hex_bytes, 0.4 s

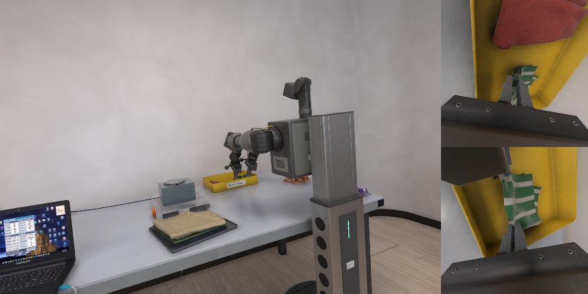R 167 475 1979, -27 89 37, -31 -45 84, 4. L 68 474 1942, -5 89 46, -32 -45 84, 10. Base. Camera 545, -1 12 99, 99 11 0

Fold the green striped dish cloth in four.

84A97F57582E807805FFF7B698457A8257F67F8F17800800800
